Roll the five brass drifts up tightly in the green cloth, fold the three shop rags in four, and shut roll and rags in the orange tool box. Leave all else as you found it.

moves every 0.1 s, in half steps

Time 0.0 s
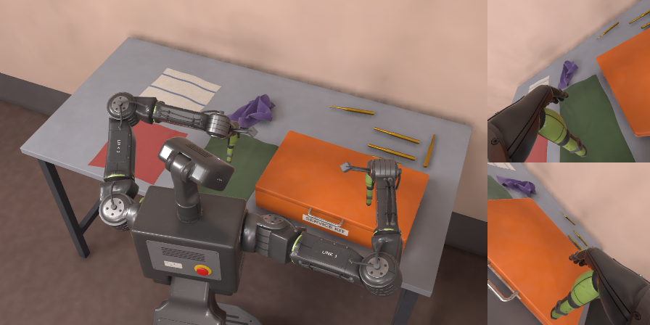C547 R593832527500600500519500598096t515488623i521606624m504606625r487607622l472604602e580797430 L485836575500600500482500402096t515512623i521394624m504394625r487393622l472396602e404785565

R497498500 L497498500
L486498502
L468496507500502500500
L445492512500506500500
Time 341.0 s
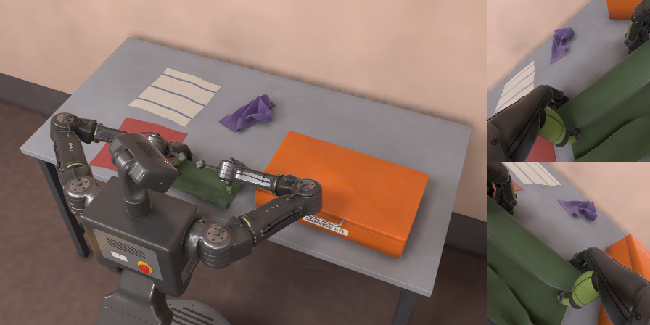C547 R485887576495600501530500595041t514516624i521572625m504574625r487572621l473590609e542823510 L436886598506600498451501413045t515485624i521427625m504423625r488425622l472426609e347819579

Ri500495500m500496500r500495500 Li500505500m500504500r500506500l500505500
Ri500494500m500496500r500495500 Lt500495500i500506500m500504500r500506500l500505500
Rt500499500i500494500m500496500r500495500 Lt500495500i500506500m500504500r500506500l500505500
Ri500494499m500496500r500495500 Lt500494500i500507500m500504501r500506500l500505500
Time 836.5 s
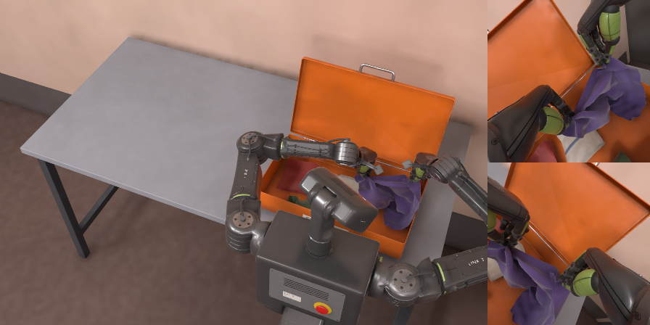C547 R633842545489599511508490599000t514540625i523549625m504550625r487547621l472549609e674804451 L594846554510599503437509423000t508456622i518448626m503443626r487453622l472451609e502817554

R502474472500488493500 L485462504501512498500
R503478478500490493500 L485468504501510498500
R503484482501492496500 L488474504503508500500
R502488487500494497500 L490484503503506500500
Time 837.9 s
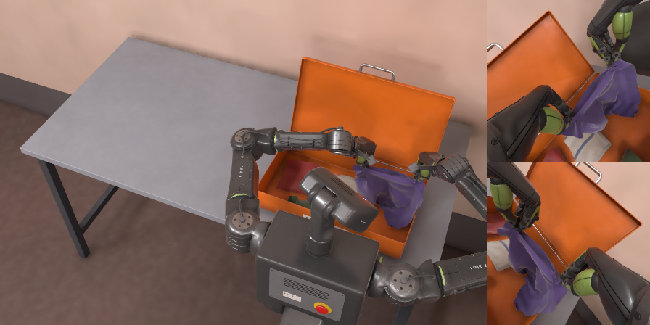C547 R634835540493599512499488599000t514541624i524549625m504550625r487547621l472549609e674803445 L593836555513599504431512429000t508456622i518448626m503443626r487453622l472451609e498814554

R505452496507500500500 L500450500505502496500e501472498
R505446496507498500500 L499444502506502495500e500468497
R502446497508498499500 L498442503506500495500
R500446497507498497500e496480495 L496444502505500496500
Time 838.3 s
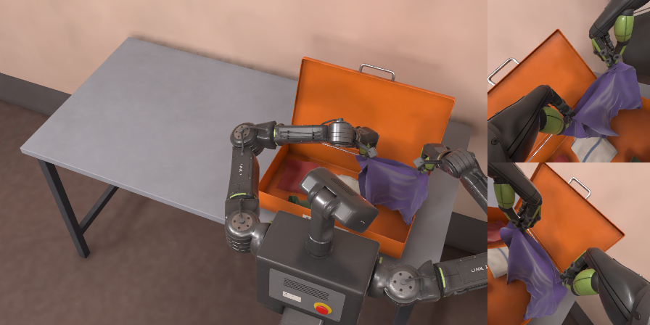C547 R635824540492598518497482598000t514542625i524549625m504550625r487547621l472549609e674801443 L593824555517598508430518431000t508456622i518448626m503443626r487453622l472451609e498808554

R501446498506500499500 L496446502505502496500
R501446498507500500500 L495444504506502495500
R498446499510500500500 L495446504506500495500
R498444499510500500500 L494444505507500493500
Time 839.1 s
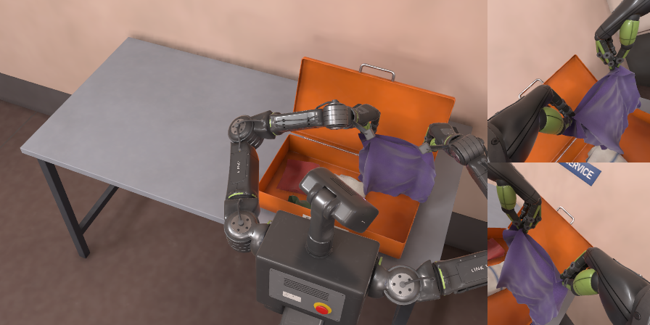C547 R634801541492595530496469595000t514542625i524549625m504550625r487547621l472549609e673795443 L592801557526595517431531434000t508456622i518449626m503443626r487453622l472451609e497798552

R491444506509502501500 L486446510507498493500
R491452506508500499500e494480505 L486452510506500495500e490478493
R492458504507500500500 L485458507506500495500
R492468501507502500500 L488468506
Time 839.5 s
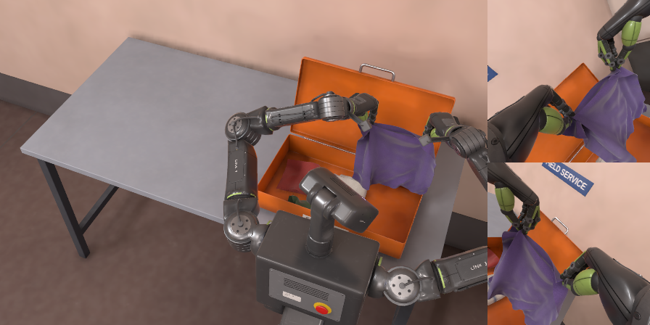C547 R632792543491593536496464593000t514542625i524549625m504550625r487547621l472549609e671791445 L590792559530593521433536436000t508456622i518449626m503443626r487453622l472451609e495794551

R494476501 L489476505502498497500
R497486500 L492488504
hold
hold
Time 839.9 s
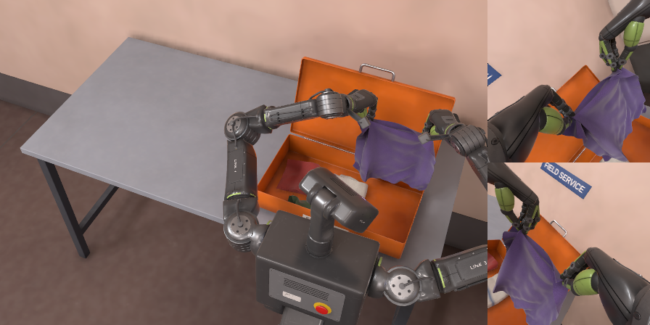C547 R631790543492592537497463593000t514542625i524549625m504550625r487547621l472549609e671790445 L590789560531593522433538436000t508456622i518449626m503443626r487453622l472451609e494793551

hold
hold
hold
R500498500
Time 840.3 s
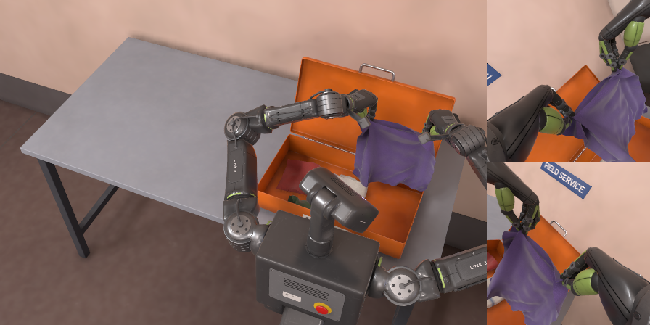C547 R631790543492592537497463593000t514542625i524549625m504550625r487547621l472549609e671790445 L590789560531593522433538436000t508456622i518449626m503443626r487453622l472451609e494793551

hold
hold
hold
hold
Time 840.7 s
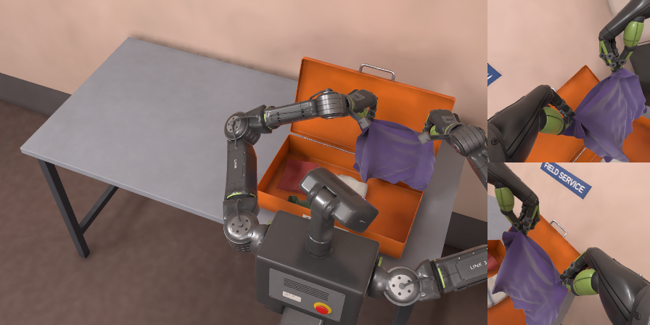C547 R631790543492592537497462593000t514542625i524549625m504550625r487547621l472549609e671790445 L590789560531593522433538436000t508456622i518449626m503443626r487453622l472451609e494793551

hold
hold
hold
hold
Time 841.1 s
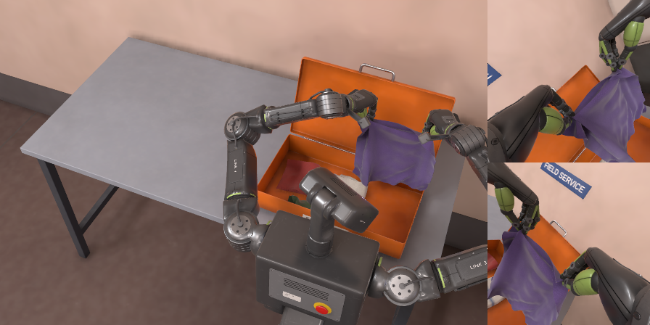C547 R631790543492592537497463593000t514542625i524549625m504550625r487547621l472549609e671790445 L590789560531592522433538436000t508456622i518449626m503443626r487453622l472451609e494793551

hold
hold
hold
hold
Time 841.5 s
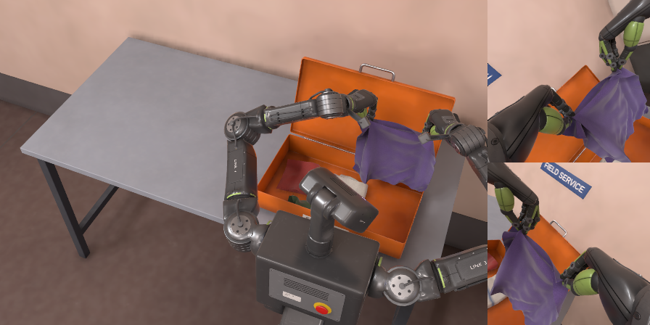C547 R631790543492592537497463593000t514542625i524549625m504550625r487547621l472549609e671790445 L590789560531592522433538436000t508456622i518449626m503443626r487453622l472451609e494793551

hold
hold
hold
hold
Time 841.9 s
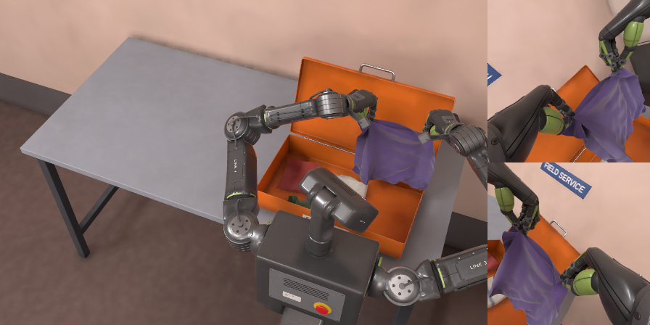C547 R631790543492592537497463593000t514542625i524549625m504550625r487547621l472549609e671790445 L590789560531592522433538436000t508456622i518449626m503443626r487453622l472451609e494793551

hold
hold
hold
hold
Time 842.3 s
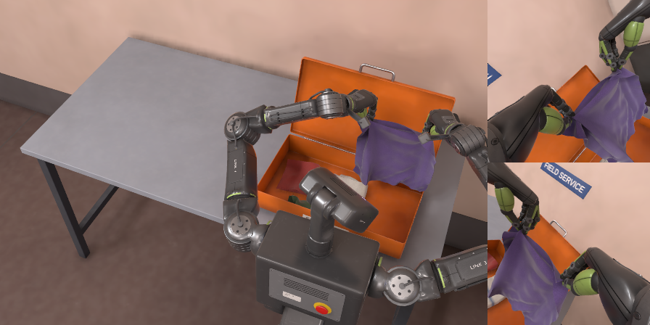C547 R631790543492592537497463593000t514542625i524549625m504550625r487547621l472549609e671790445 L590789560531592522433538436000t508456622i518449626m503443626r487453622l472451609e494793551

hold
hold
hold
hold
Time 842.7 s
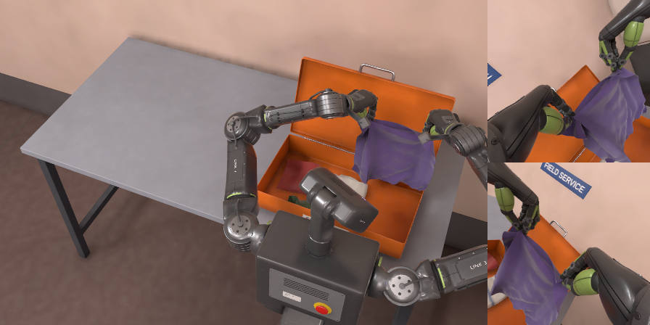C547 R631790543492592537497463593000t514542625i524549625m504550625r487547621l472549609e671790445 L590789560531592522433538436000t508456622i518449626m503443626r487453622l472451609e494793551

hold
hold
hold
hold
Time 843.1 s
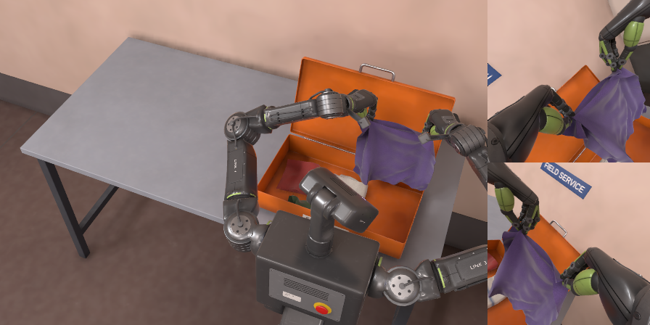C547 R631790543492592537497463593000t514542625i524549625m504550625r487547621l472549609e671790445 L590789560531592522433538436000t508456622i518449626m503443626r487453622l472451609e494793551

hold
hold
hold
hold
hold
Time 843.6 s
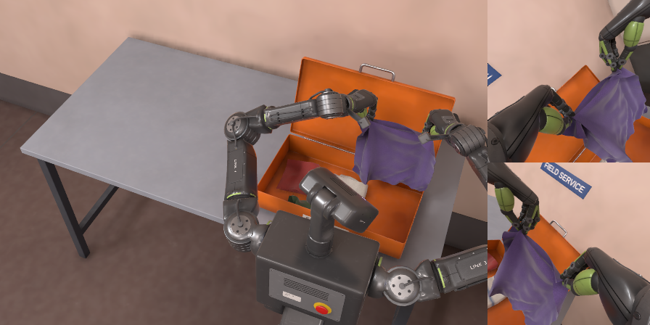C547 R631790543492592537497463593000t514542625i524549625m504550625r487547621l472549609e671790445 L590789560531592522433538436000t508456622i518449626m503443626r487453622l472451609e494793551

hold
hold
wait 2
B500503500
B500508500
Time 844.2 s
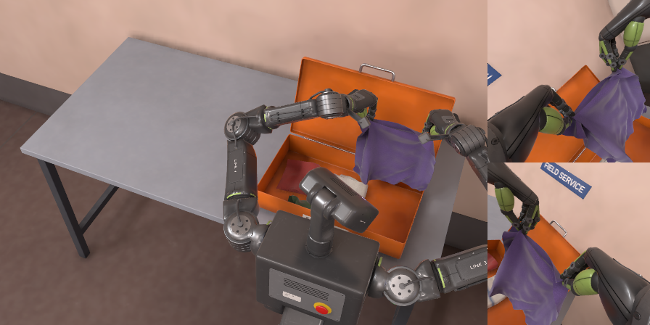C547 R631790543492592537497462593000t514542625i524549625m504550625r487547621l472549609e670790445 L590789560531593522433538436000t508456622i518449626m503443626r487453622l472451609e494793551

B500515500
B501521500
B501528500
B501534500
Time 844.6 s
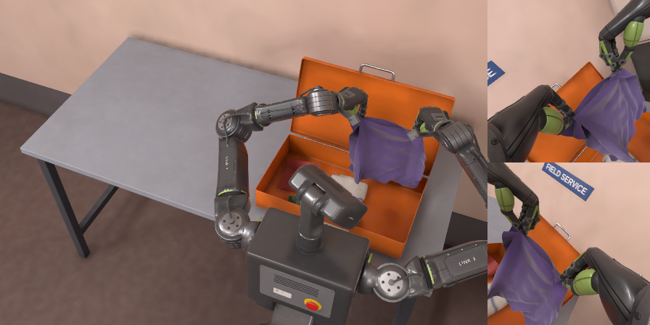C547 R625790546491592537497462593000t514542625i524549625m504550625r487547621l472549609e662790449 L583789562531592522433538436000t508456622i518449626m503443626r487453622l472451609e486794555

B501540500
B501546500
B501551500
B501555500
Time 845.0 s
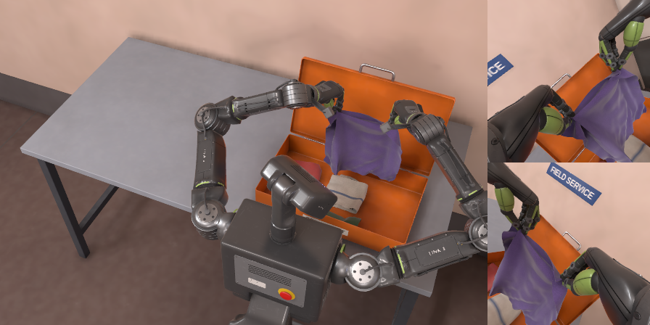C547 R608790553491592537497462593000t514542625i524549625m504550625r487547621l472549609e645790457 L567789570531593522433538436000t508456622i518449626m503443626r487453622l472451609e468793562

B501559500
B501563500
B502566500
B502568500
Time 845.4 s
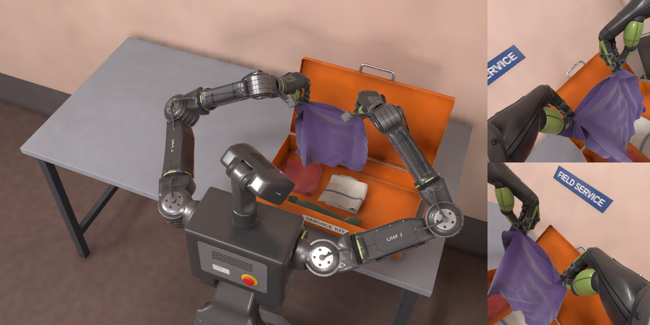C547 R580790565492592537497462593000t514542625i524549625m504550625r487547621l472549609e620790468 L539789582531592522433538436000t508456622i518449626m503443626r487453622l472451609e443793573

B502571499
B501571499
B501572500
B502572500
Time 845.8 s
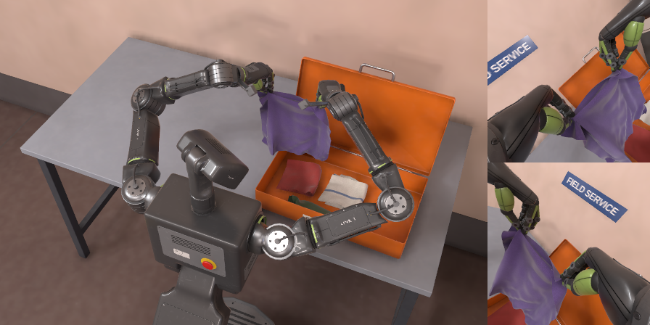C547 R552790577492592537497463593000t514542625i524549625m504550625r487547621l472549609e592790479 L511789594531593522433538436000t508456622i518449626m503443626r487453622l472451609e415793585

B502571500
B502569500
B501567500
B501565500
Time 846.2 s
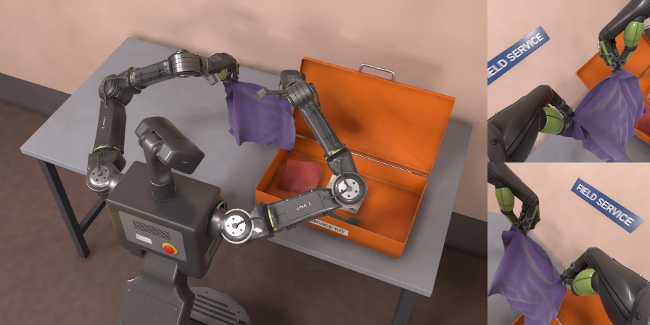C547 R525790589492593537497463593000t514542625i524549625m504550625r487547621l472549609e564790492 L483789606531593522433538436000t508456622i518449626m503443626r487453622l472451609e388793598

B501561500
B502557500
B502553500
B501548500
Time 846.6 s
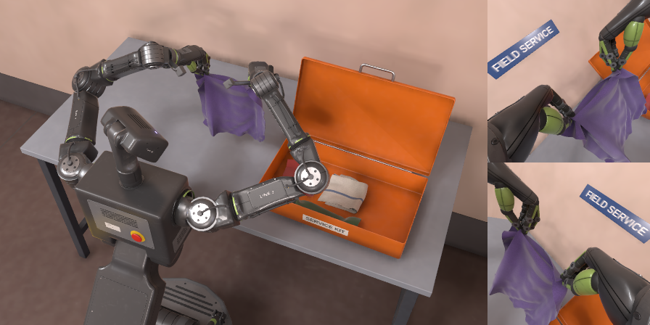C547 R501790599492592537497463593000t514542625i524549625m504550625r487547621l472549609e541790502 L460789616531592522433538436000t508456622i518449626m503443626r487453622l472451609e365793608

B501543500
B501538500
B500532500
B500524500
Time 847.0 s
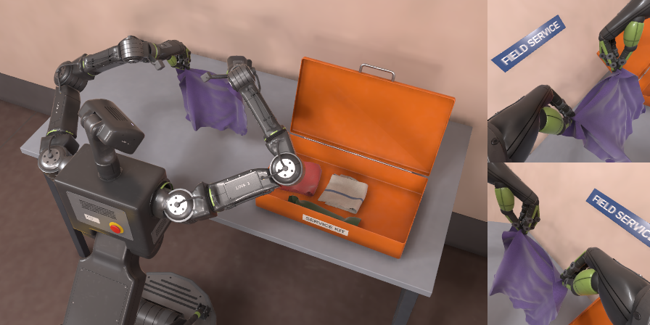C547 R487790606492593537497463593000t514542625i524549625m504550625r487547621l472549609e526790508 L446789623531592522433538436000t508456622i518449626m503443626r487453622l472451609e349793614

B500518500
B501511500
B500505500
hold
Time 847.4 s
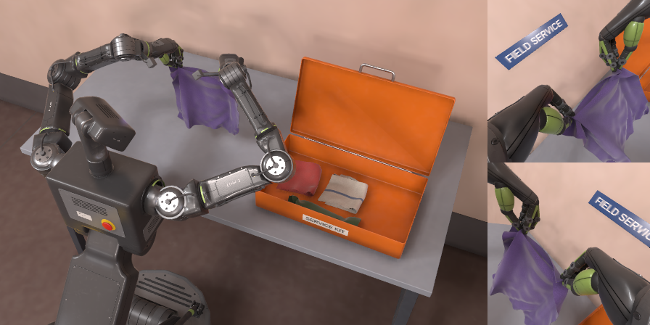C547 R481790609492593537497463593000t514542625i524549625m504550625r487547621l472549609e521790511 L439789625531592522433538436000t508456622i518449626m503443626r487453622l472451609e344793616

hold
hold
hold
hold
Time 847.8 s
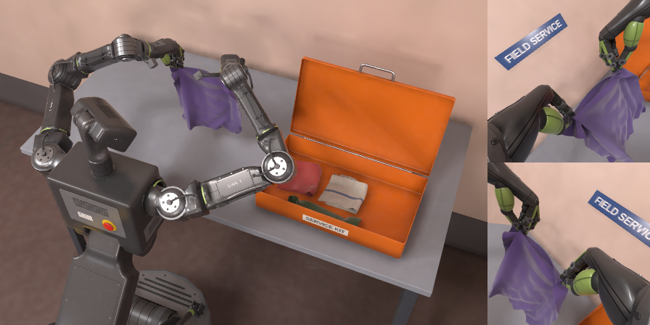C547 R481790608492592537497462593000t514542625i524549625m504550625r487547621l472549609e521790510 L440789625531592522433538436000t508456622i518449626m503443626r487453622l472451609e345793616

R496498499500500500500 L496498499500500500500
hold
hold
hold
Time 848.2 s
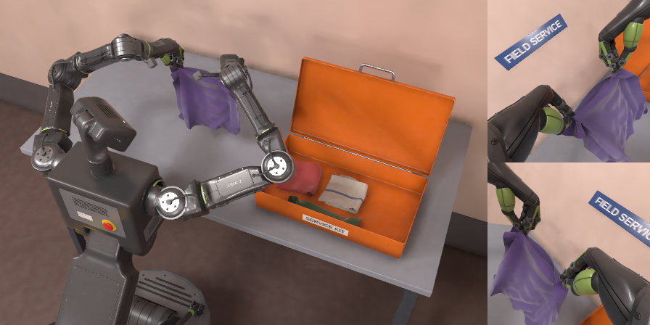C547 R481790608491592537496462593000t514542625i524549625m504550625r487547621l472549609e521790510 L440789625531592522433538436000t508456622i518449626m503443626r487453622l472451609e345793616

hold
hold
hold
hold
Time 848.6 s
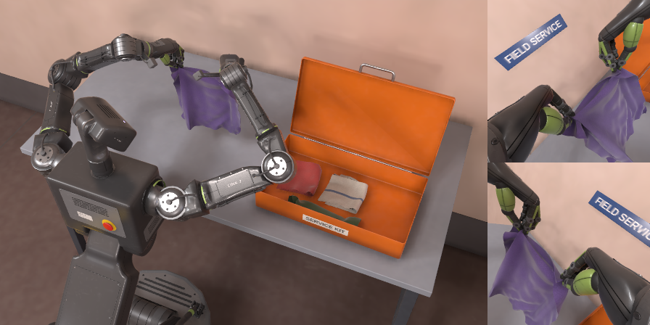C547 R481790608491592537496462593000t514542625i524549625m504550625r487547621l472549609e521790510 L440789625531592522433538436000t508456622i518449626m503443626r487453622l472451609e345793616

hold
hold
hold
hold
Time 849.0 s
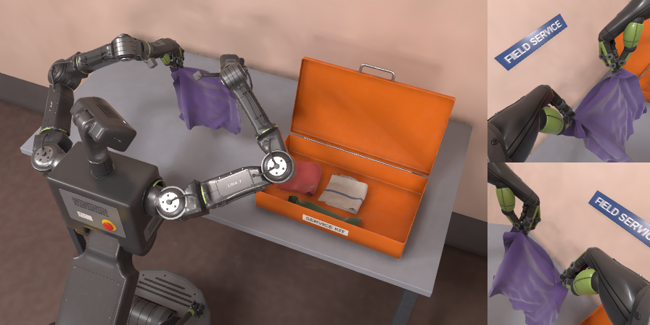C547 R481790608491592537496462593000t514542625i524549625m504550625r487547621l472549609e521790510 L440789625531592522433538436000t508456622i518449626m503443626r487453622l472451609e345793616

hold
hold
hold
hold
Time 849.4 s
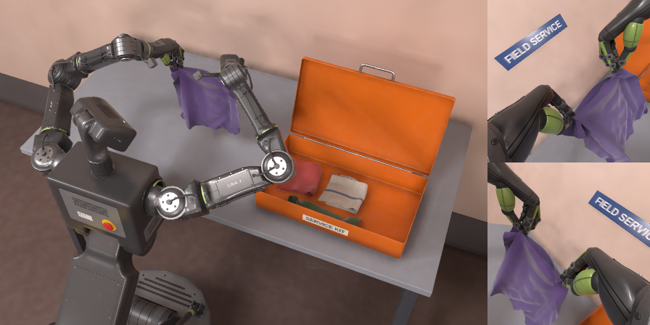C547 R481790608491592537496462593000t514542625i524549625m504550625r487547621l472549609e521790510 L440789625531592522433538436000t508456622i518449626m503443626r487453622l472451609e345793616

hold
hold
hold
hold
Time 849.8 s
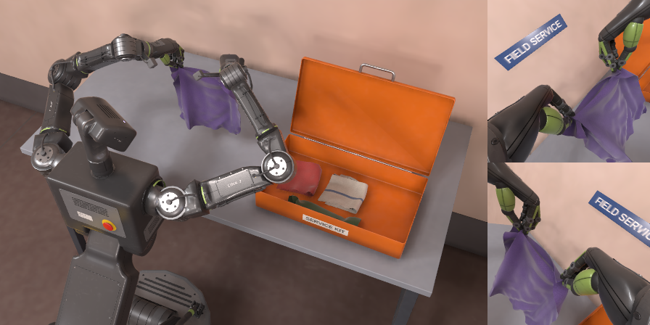C547 R481790608491592537496462593000t514542625i524549625m504550625r487547621l472549609e521790510 L440789625531592522433538436000t508456622i518449626m503443626r487453622l472451609e345793616

hold
hold
R490504493497500500500 L487506494499498502500
R480510486494500498500 L478512487497498505500
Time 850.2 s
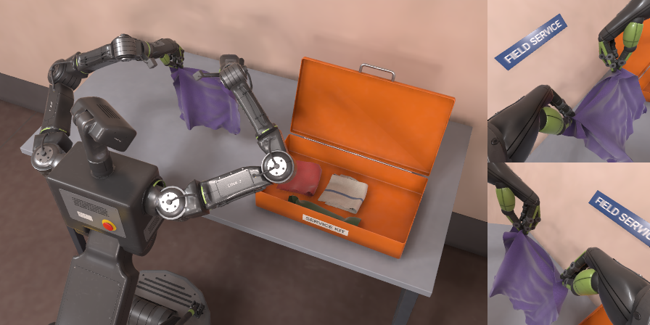C547 R480790607491593536496463593000t514542625i524549625m504550625r487547621l472549609e521790510 L439790624531593521433537436000t508456622i518449626m503443626r487453622l472451609e344793616

R468516480491502499500 L465518480493498507500
R458524476488502499500 L457524474491498509500
R456530472488500499500 L454530472491498509500
R458532473488500499500 L455532473491498509500
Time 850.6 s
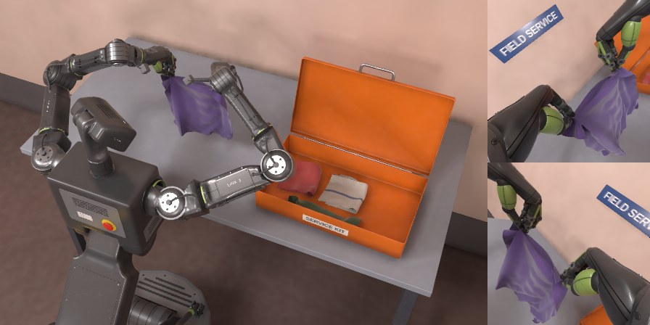C547 R473796602492595530496470595000t514542625i524549625m504550625r487547621l472549609e520789511 L432795619526595517432530434000t508456622i518449626m503443626r487453622l472451609e339795617

R462532474486500500500 L457534474490498510500
R463534476486500500500 L460536474492498511500
R461536475487500498500 L460538474492498511500
R461540472487500498500e495490507 L458540476489500512500
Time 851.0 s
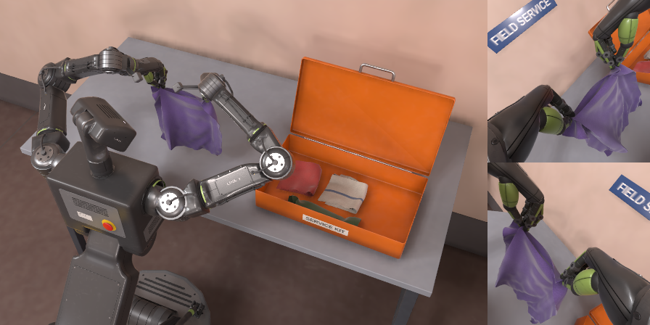C547 R464803597492598521495479598000t514542625i524549625m504550625r487547621l472549609e520788513 L423803613519597511430522432000t508456622i518448626m503443626r487453622l472451609e334797617

R462542471486502500500 L460542474489500512500
R464544472484502498500 L460544474489498512500
R469548478484500498500 L466548479489498512500
R476550486486500500500 L472550488489500512500
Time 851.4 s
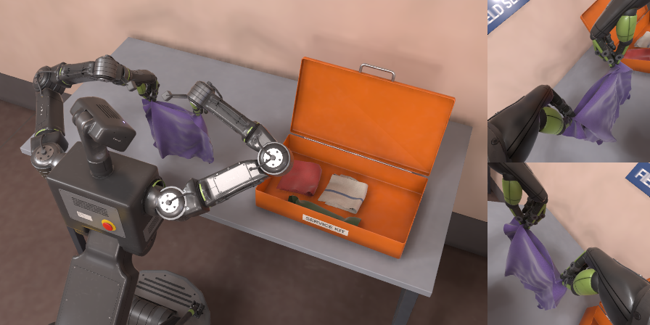C547 R457813591493599510495489599000t514542624i524549625m504550625r487547621l472549609e519787515 L416812607512599504429511430000t508456622i518448626m503442626r487453622l472451609e330801617

R485552497486502500500 L481552496490500510500
R493552507488502499500 L488552506494498508500e486520500
R498554516491500499500 L495556518495498507500
R504556522493500500500e499514519 L500556524495500507500
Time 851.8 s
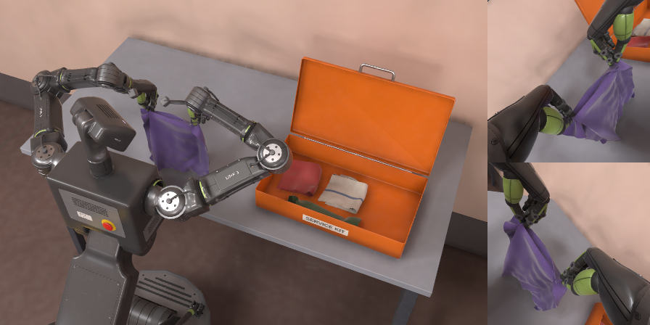C547 R454824592493600502495497600000t514542624i524549625m504551625r487547621l472549609e518789520 L414824608506600498429503430000t508456622i518448626m503442626r487453622l472451609e327806617

R508554527 L504554530497500505500
R512548528497500498500 L508550530498498503500
R514546532 L509546533
R516544536500502500500 L511544537
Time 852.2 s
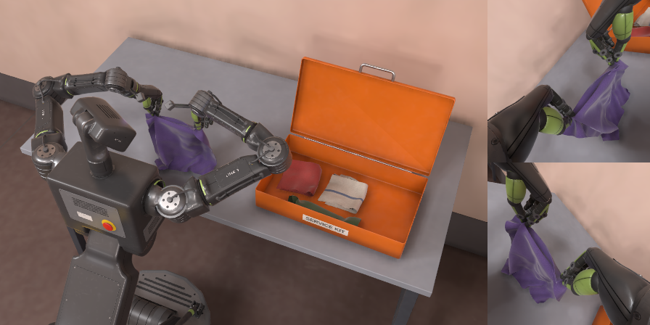C547 R456835599493600499495500600000t514542624i524549625m504551625r487547621l472549609e518793524 L416835615504600496428500430000t508456622i518448626m503442626r487453622l472451609e326813617

R517542539 L513542541
R518540540 L513540544
R519538543 L513540544
R521538544 L515540545
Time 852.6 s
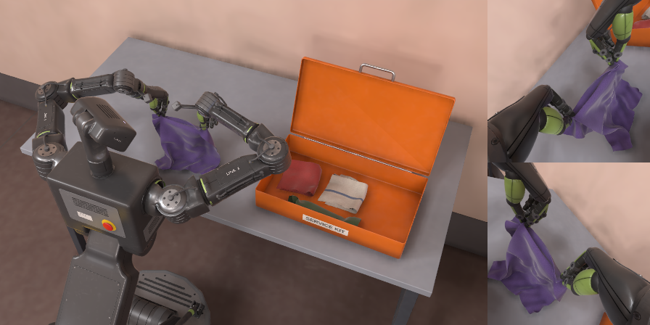C547 R460844608493600499496500600000t514542624i524549625m504551625r487547621l472549609e518797529 L419843624504600496428500430000t508456622i518448626m503442626r487453622l472451609e327819618

R519540543e494514523 L515540545
R517540541 L513540544
R518540540 L513542541
R518542540 L511544540
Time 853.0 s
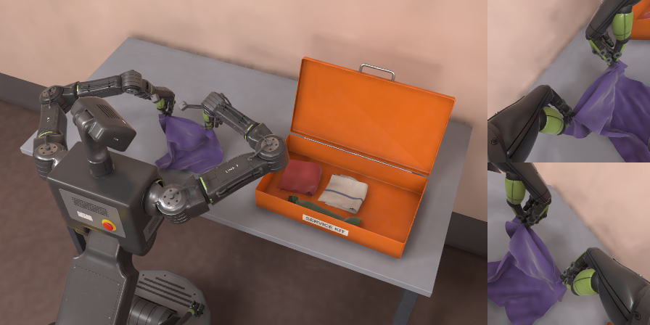C547 R463852617493600499496500600000t514542624i524549625m504551625r487547621l472549609e517801534 L423852633504600496428500430000t508456622i518448626m503442626r487453622l472451609e329823618

R517544539 L511544540
R518544537 L513542541
R518542537 L514544539e514516500
R517542539 L514544539e514514500
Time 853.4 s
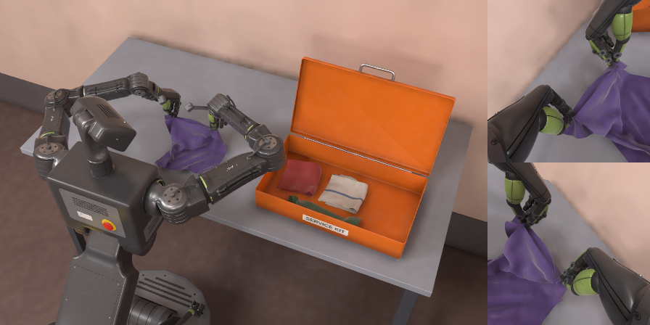C547 R467861625493600499496500600000t514542624i524549625m504551625r487547621l472549609e515806539 L426861642504600496428500430000t508456622i518449626m503442626r487453622l472451609e332828618

R517542539 L511542540
R517542539 L511542540
R518538540 L513540541
R519538543 L513540544
